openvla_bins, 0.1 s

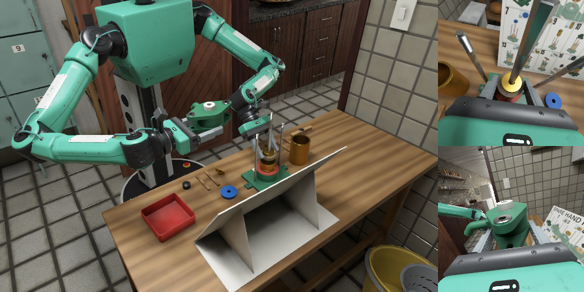R -25 -61 844, 83 -35 43, 55 49 -67, 76. L 171 20 1071, 43 89 -11, -83 35 -43, 57. Base. Camera 768, -3 -81 -59

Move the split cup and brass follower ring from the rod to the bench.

128 128 128 128 128 128 139 128 116 119 128 128 128 108 128 128 128
